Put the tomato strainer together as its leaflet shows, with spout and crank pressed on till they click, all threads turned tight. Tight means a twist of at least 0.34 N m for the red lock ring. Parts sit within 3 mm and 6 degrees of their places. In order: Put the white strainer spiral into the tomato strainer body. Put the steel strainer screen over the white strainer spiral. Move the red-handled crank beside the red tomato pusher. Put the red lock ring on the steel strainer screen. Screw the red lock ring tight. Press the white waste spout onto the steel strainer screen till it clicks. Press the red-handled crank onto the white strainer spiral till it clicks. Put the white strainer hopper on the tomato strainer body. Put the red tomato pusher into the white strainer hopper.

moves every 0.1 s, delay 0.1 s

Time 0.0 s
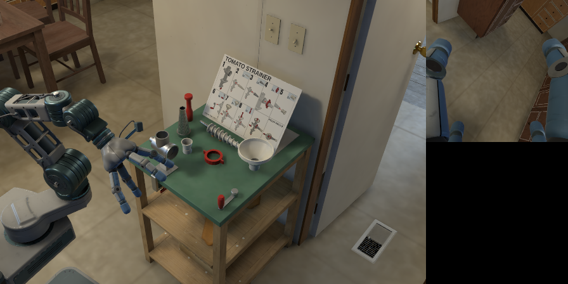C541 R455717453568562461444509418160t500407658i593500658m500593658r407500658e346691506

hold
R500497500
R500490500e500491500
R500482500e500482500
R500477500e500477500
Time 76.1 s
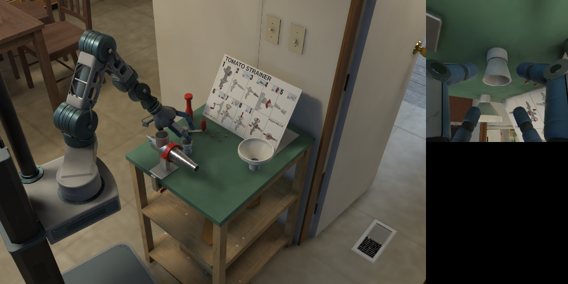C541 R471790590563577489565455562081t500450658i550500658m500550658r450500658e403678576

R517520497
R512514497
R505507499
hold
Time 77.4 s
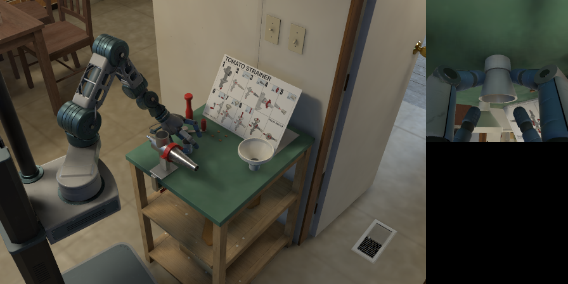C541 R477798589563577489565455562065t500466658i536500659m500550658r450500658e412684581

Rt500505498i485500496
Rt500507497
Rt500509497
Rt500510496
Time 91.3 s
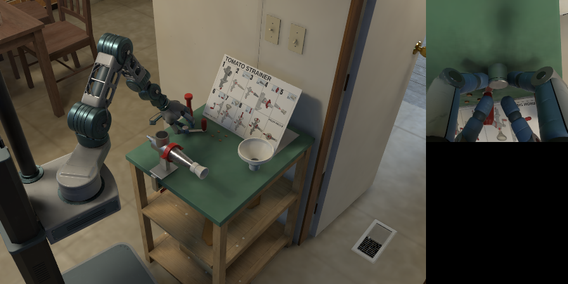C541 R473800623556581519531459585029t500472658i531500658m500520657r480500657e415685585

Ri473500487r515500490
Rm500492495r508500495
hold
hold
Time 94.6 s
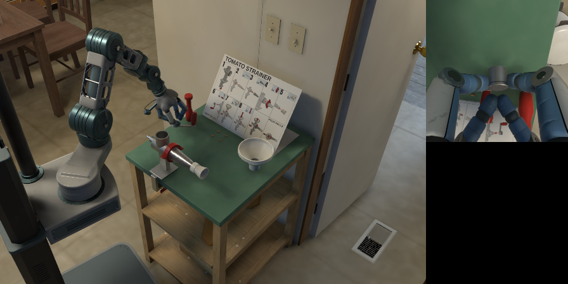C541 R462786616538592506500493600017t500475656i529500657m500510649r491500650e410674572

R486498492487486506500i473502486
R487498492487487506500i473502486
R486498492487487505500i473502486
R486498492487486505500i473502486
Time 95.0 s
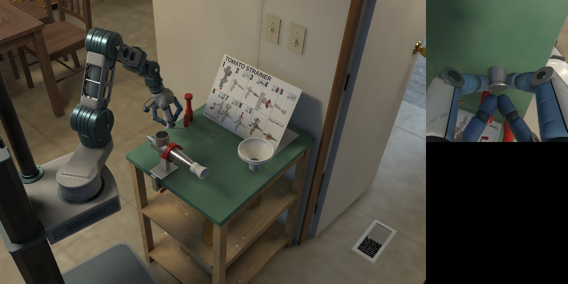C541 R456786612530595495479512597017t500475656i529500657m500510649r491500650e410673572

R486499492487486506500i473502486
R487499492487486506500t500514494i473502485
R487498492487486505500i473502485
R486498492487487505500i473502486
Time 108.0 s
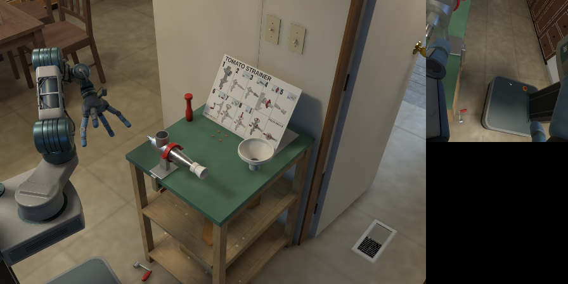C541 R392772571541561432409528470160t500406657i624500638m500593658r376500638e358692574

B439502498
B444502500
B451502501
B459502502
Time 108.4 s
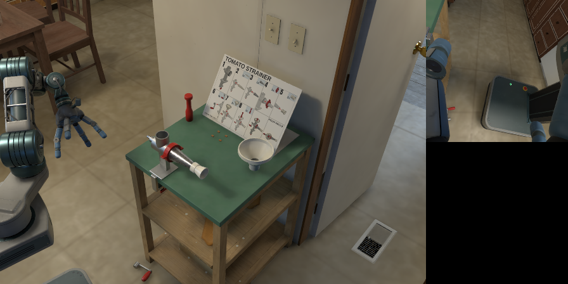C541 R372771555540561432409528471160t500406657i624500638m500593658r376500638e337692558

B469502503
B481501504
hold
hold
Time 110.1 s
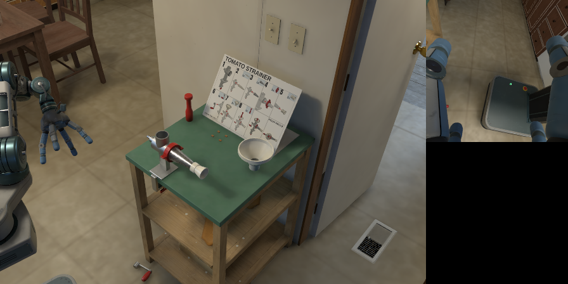C541 R362772549541561432409528471160t500406657i596500656m500593658r405500657e325692550

R504506500502503500500t500506500i493500501m500494500r507500501
R508514499505506499500t500512500i487500500m500488500r513500500
R513522498509510498500t500512500i488500500r512500500
R514526498511513498500t500511500i489500500m500489500r511500500
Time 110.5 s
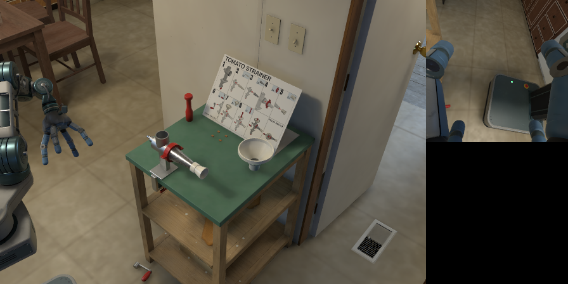C541 R364774549538563432408530475156t500412658i589500658m500588658r412500658e328691549

R515528498513514499500t500511500i488500500m500489500r511500500
R516529499513515499500t500511500i488500500m500489500r511500500
R516529499514515499500t500511500i489500500m500489500r511500500
R516530498514515499500t500511500i489500500m500490500r511500500
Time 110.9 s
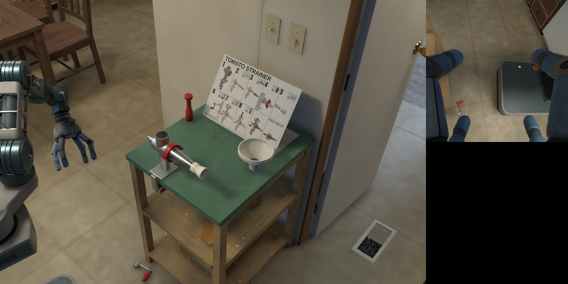C541 R370787548528572436406535499128t500427658i574500658m500574658r426500658e340688547

R515530498513515499500t500511500i489500500m500489500r511500500
R516529498513515499500t500511500i489500500m500489500r511500500
R516530498513514499500t500511500i489500500m500489500r511500500
R516530497513514498500t500512500i488500500m500489500r511500500
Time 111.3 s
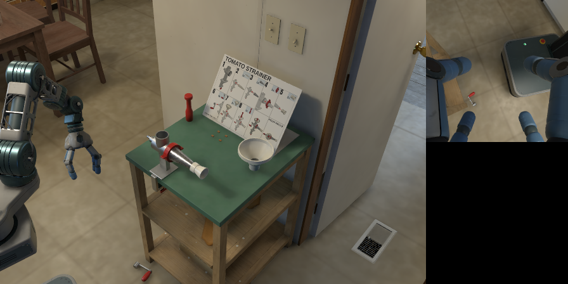C541 R376800548516582446410535526102t500441658i561500658m500562658r438500658e351688545

R516530497513515498500t500512500i488500500m500488500r512500500
R516530498513515498500t500512500i488500500m500488500r512500500
R516530497513514498500t500511500i488500500m500487500r512500500
R516530497513514498500t500506500i489500500m500488500r511500500
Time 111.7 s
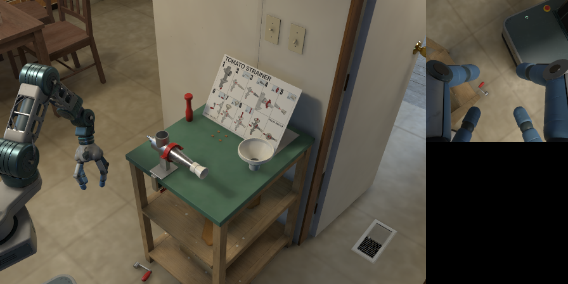C541 R382814547509591458419531550074t500455658i548500658m500549658r451500658e361691545

R516530497513514498500t500504500i494500500m500494500r506500500
R516531498513514498500t500502499i498500499m500497499r502500499
R515530498513514498500t500501500i498500500m500498500r502500500
R515530497513514498500
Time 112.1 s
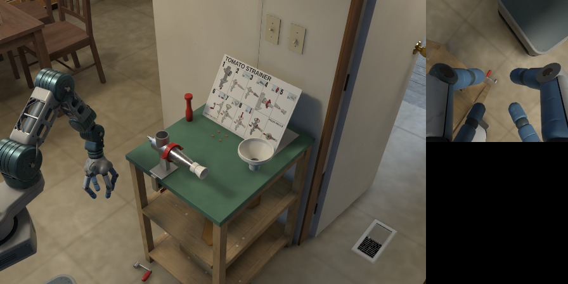C541 R389827546504597474433522571057t500462658i539500658m500539658r461500658e373696544

R515530496513515498500m500499500r502500500
R515530497512515498500
R515530497512514498500
R515530497513514498500
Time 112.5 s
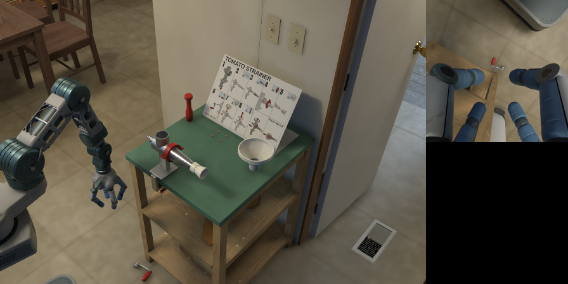C541 R395840546503600491451510587056t500463658i537500658m500537658r462500658e384704542

R515530496513514498500
R514529497512513498500
R511523498509510498500
R508516498506507498500
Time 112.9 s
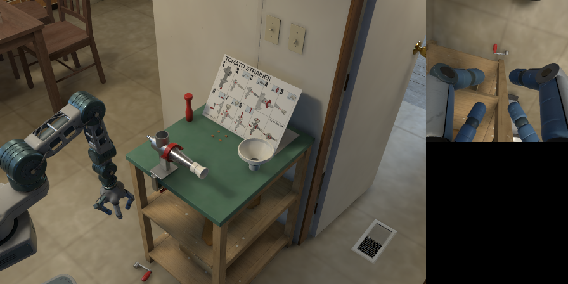C541 R402853545506600508470494595056t500463658i537500658m500537658r463500658e396716537

R504508499504504499500
hold
R500500500500500500500
hold
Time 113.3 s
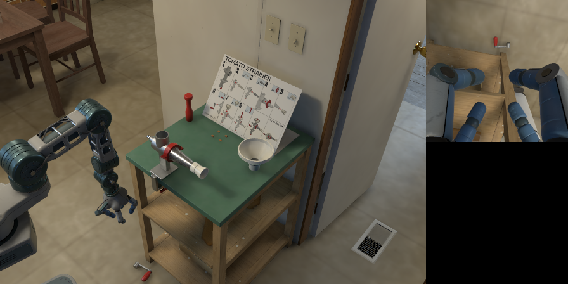C541 R404858545508599514477489597056t500463658i537500658m500537658r463500658e399721536

hold
hold
R500501500
R500504500e500504500
R500508500e500508500
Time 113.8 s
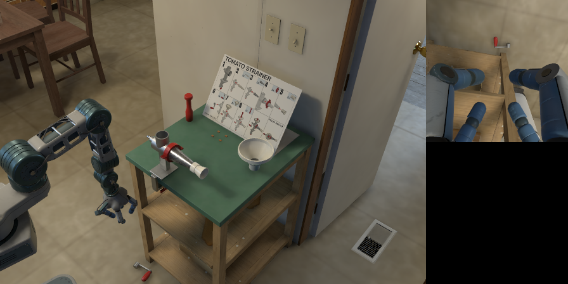C541 R404858545508599513476489597056t500463658i537500658m500537658r463500658e399721536

R500511500e499512499
R500514500e499514499
R500517500e500518500
R500520500e500520500
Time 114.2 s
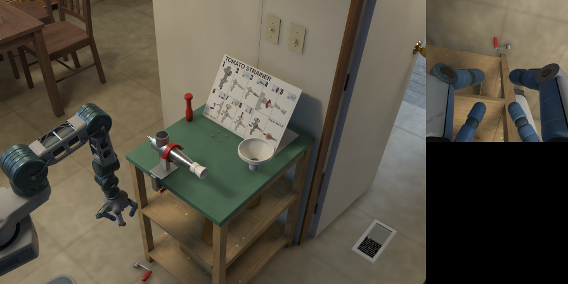C541 R404863545508599513476489597056t500463658i537500658m500537658r463500658e399726536

R500524500e500524500
R500527500e500527500
R500527500e500527500
R500525500e500525500
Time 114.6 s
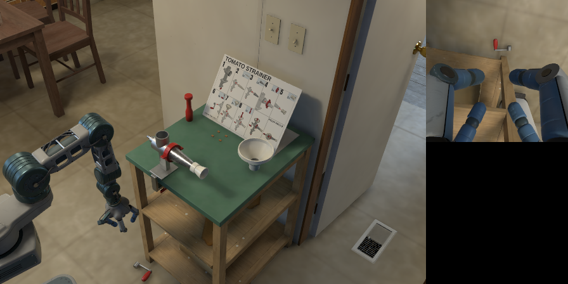C541 R404874545508599513476489597056t500463658i537500658m500537658r463500658e399736536

R500523500e500523500
R500522500e500522500
R500520500e500520500
R500518500e500518500
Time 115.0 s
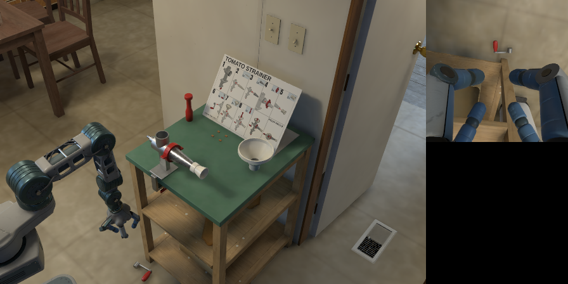C541 R404884545508599513476489597056t500463658i537500658m500537658r463500658e399746536

R500518500e500518500
R500517500e500517500
R500515500e500515500
R500515500e500516501
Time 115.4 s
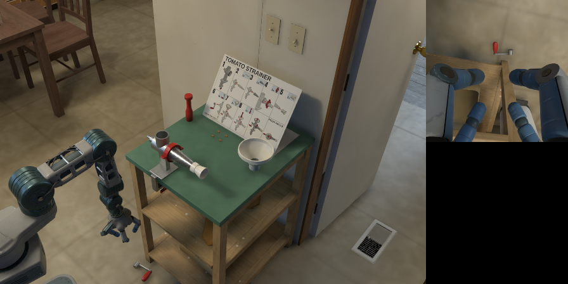C541 R404891545508599513476489597056t500463658i537500658m500537658r463500658e399754536

R500519500e500519500
R500521500e500521500
R500518500e500518500
R501518500e500518500
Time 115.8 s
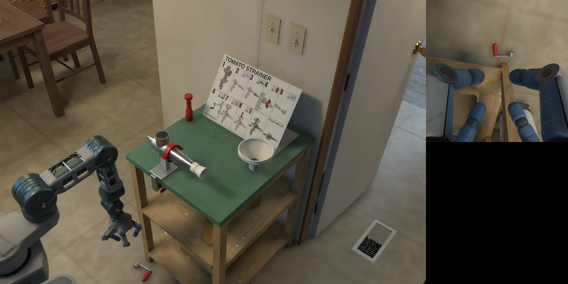C541 R404899545508599513476489597056t500463658i537500658m500537658r463500658e399762536

R500521500e500521500
R499522500e500521501
R500521500e500521500
R500522500e500522500
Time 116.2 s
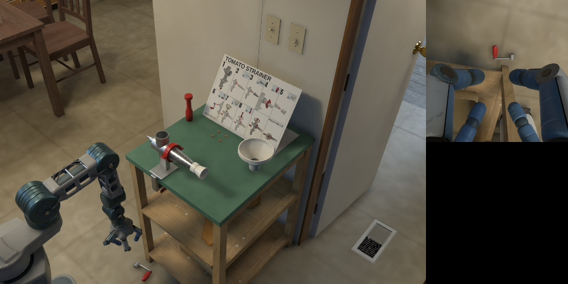C541 R404908545508599513476489597056t500463658i537500658m500537658r463500658e399770536

R500519500e500519500
R500518500e499518499
R500521499e500521499
R499522500e500522501
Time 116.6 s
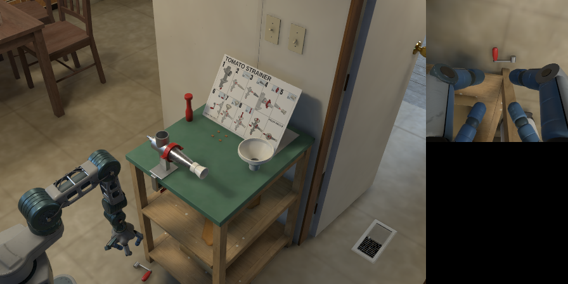C541 R404917545508599513476489597056t500463658i537500658m500537658r463500658e399779536

R501520500e500520500
R501520500e500521500
R499522500e500522500
R500519499e500519500
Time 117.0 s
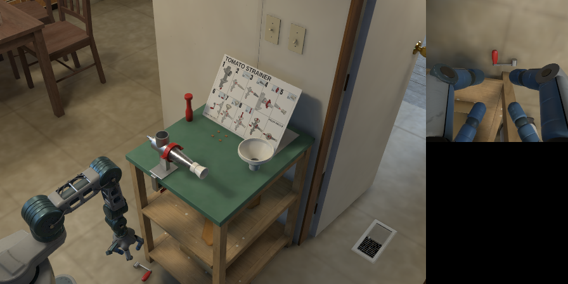C541 R404926545508599513476489597056t500463658i537500658m500537658r463500658e399788536

R500520500e500520500
R501523500e500523500
R500524501e499524500
R500523500e500523500
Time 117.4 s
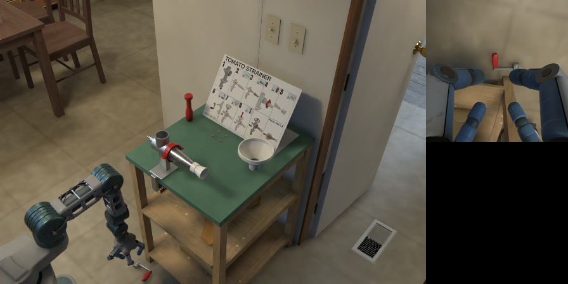C541 R404935545508599513476489597056t500463658i537500658m500537658r463500658e399797536

R500522500e500522500
R500522500e500522500
R499520500e499520500
R500521499e500521500
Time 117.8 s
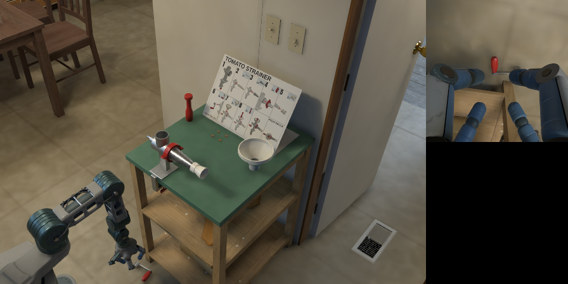C541 R404945545508599513476489597056t500463658i537500658m500537658r463500658e399807536

R500522500e500522500
R500521500e500521500
R500517500e500517500
R500514500e499513499
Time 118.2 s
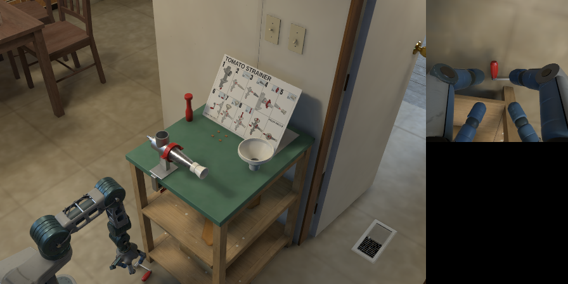C541 R404953545508599513476489597056t500463658i537500658m500537658r463500658e399816536

R500511500
R500507500e500507500
R501503500
R500502500
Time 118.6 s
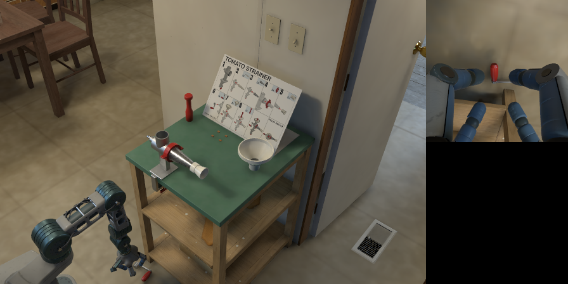C541 R404957545508599513476489597056t500463658i537500658m500537658r463500658e399820535

hold
R500501500
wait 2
R500503500e500503500
R500510500e500510500
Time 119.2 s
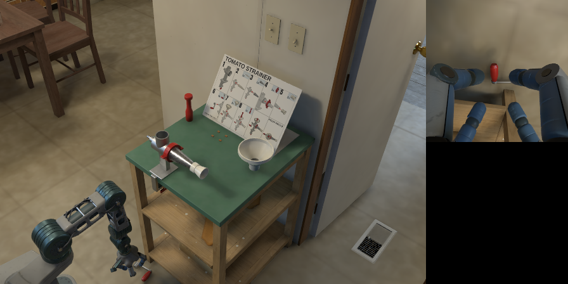C541 R404957545508599513476489597056t500463658i537500658m500537658r463500658e399821535

R500518500e500518500
R500524500e500524501
R500526500e501526501
R500523500e500522500
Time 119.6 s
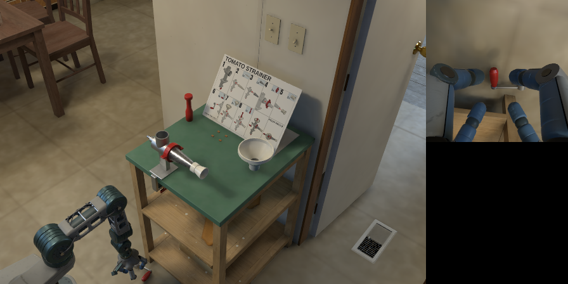C541 R404966545508599513476489597056t500463658i537500658m500537658r463500658e399828536

R500518500e499518500
R500511500e499512499
hold
hold
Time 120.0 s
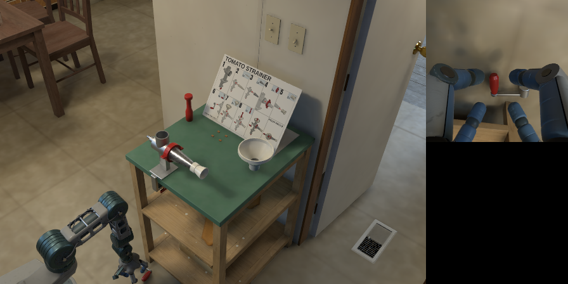C541 R404972545508599513476489597056t500463658i537500658m500537658r463500658e399836535

hold
hold
hold
R504509506
R510519512
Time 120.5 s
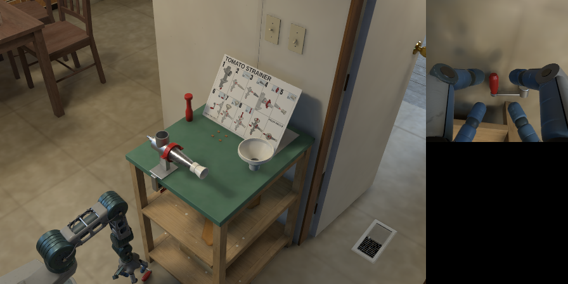C541 R404972545508599513476489597056t500463658i537500658m500537658r463500658e399836535

R515527517
R517531520
R515534519
R513534515
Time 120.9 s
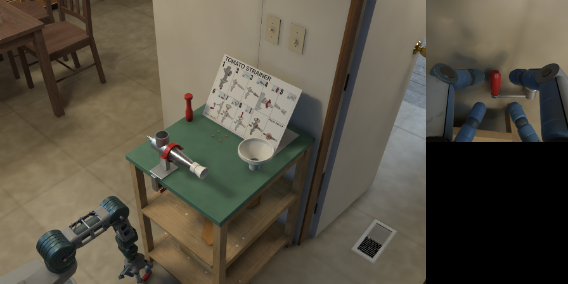C541 R409983551508599513476489597056t500463658i537500658m500537658r463500658e399847537

R509532510
R504529506
R502522503
R501514501
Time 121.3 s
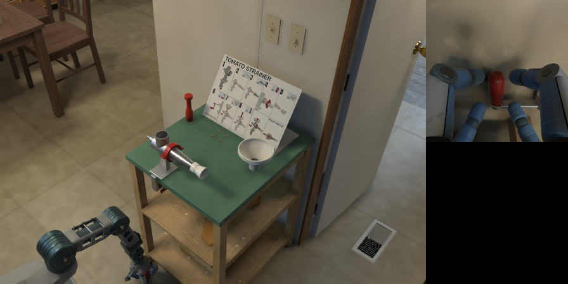C541 R413997556507599513476489597056t500463658i537500658m500537658r463500658e397862536

R501507501
hold
R500504500501499499500
hold
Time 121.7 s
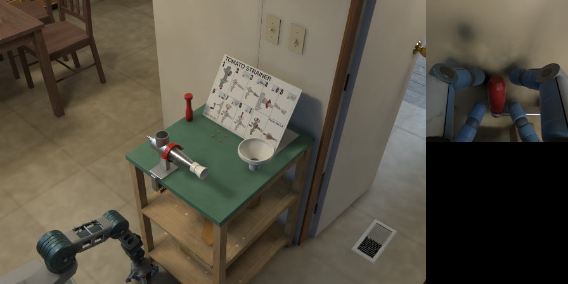C541 R413999557507599512476490597055t500463657i537500657m500537658r463500658e396865535

Ri501500500
Rt500506500i494500500m500494500r506500500
R501502500t500512500i488500500m500488500r512500500
Rm500488500r512500500
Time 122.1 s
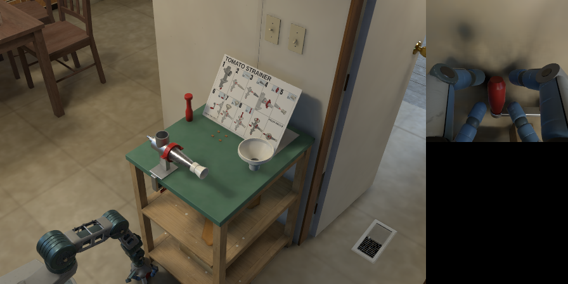C541 R413999556508599512476490597052t500464658i535500657m500535658r465500658e396865535

R500501503t500513500i488500500m500487500r512500500
Ri494500500m500493500r509500500
Rt500509496i487500494m500486494r513500494
Rt500517490i474500485m500473484r526500485
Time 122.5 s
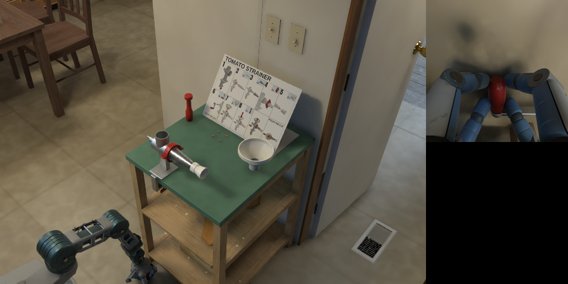C541 R414999556508599512476490596036t500472659i527500659m500527660r473500659e396865535

Rt500524485i465500477m500464476r535500476
Rt500523487i466500479m500465478r534500478
Ri467500480m500466479
Rt500522489r533500480
hold
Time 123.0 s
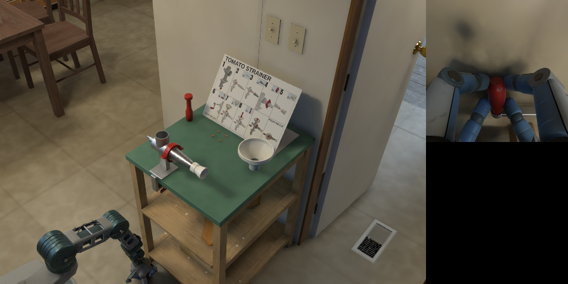C541 R414999557508599513476489596033t500474657i525500657m500525657r474500657e396866535

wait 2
R500499499
R499492498
R498483497
R496475495
R493471491
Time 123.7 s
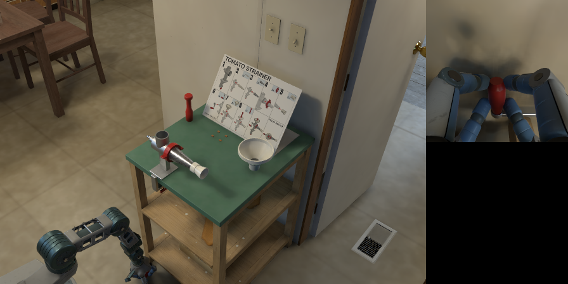C541 R413995556508599513475489596033t500474657i525500657m500525657r475500657e397862536

R489468487
R487467484
R486468483
R486469483
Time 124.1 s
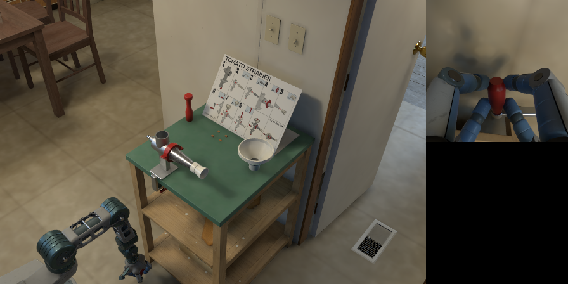C541 R408981550509599514476489596033t500474657i525500657m500525657r475500657e399847537

R488475486
R492482490
R496491495
hold
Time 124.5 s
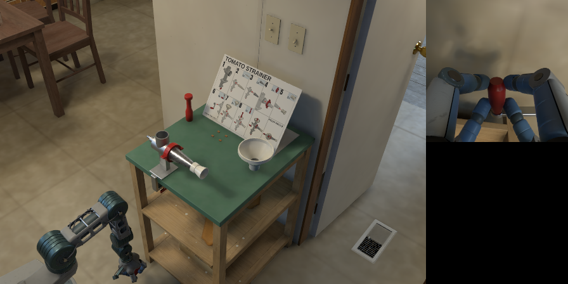C541 R404972545509599513475489596033t500474657i525500657m500525657r475500657e399836536

hold
hold
hold
R500498500e500498499
R500495500e500495499
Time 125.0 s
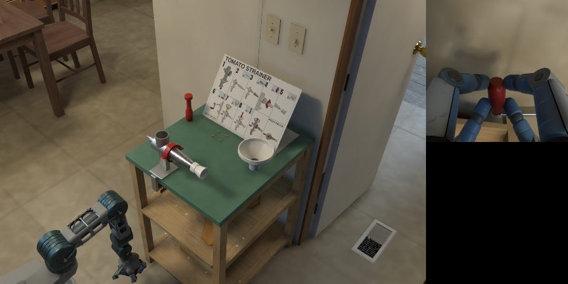C541 R404972545508599513475489596033t500474657i525500657m500525657r475500657e399835535

R500492501e499492499
R500489500e500489501
R500485500e501485501
R500482500e501482500
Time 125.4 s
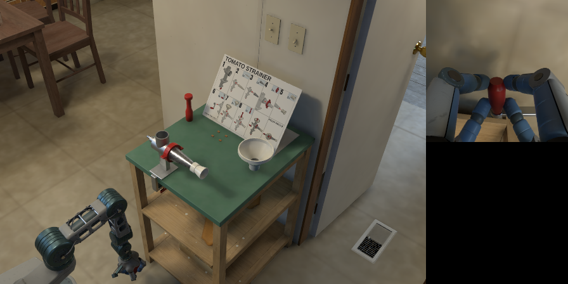C541 R404968545508599513475489596033t500474657i525500657m500525657r475500657e399832535

R499479501e500479500
R500477500e500477500
R501474499e501474499
R500471499e500471499
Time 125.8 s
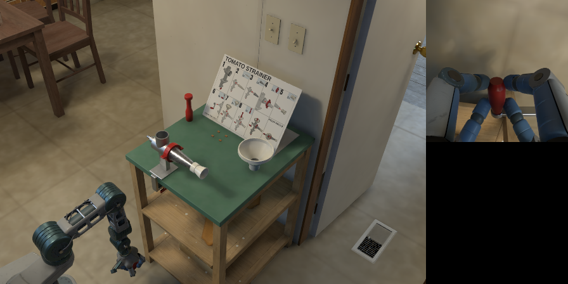C541 R404958545508599513475489596033t500474657i525500657m500525657r475500657e399823535

R500471500t500521489r534499479e499471499
R500477501e499477500
R500482500e500482500
R500484500e501484500
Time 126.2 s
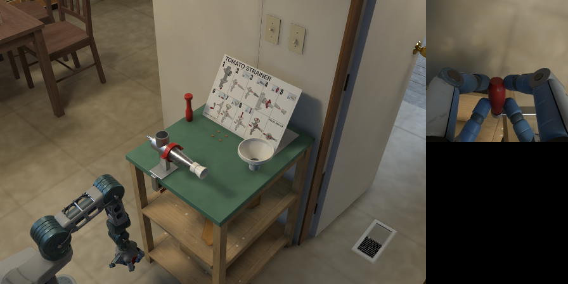C541 R404947545508599513475489596033t500474656i525500657m500525657r475500657e399812535

R500480500e500480500
R500481500e500481500
R500483500e500483499
R500483500e501483499
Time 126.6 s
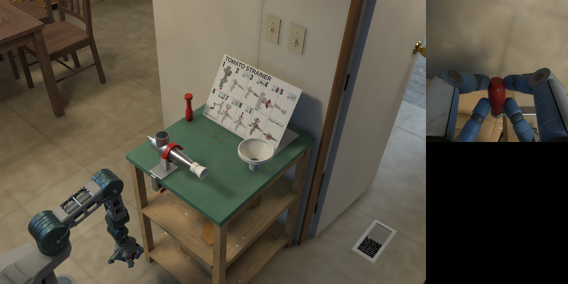C541 R404940545508599513475489596033t500474656i525500657m500525657r475500657e399804535

R500480500e501479500
R500477500e501477500
R500476500e500476500
R500476500e500476500
